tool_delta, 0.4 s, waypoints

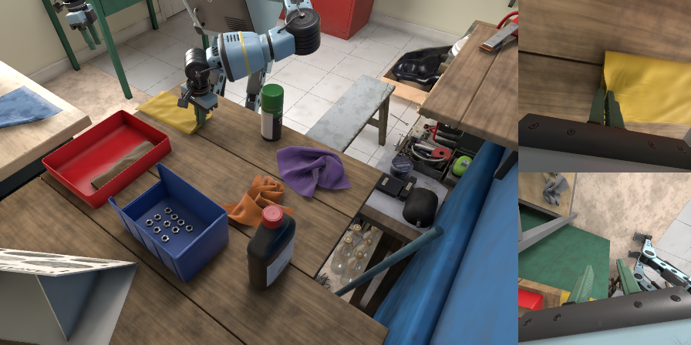R -607 637 1190, 15 98 -11, 5 10 99, 39. L -197 733 873, -9 99 6, -77 -11 62, 4. Base. Camera 750, -1 75 66, 100 1 0

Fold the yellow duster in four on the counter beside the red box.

R500500500 L501500500500500500496 B500500500
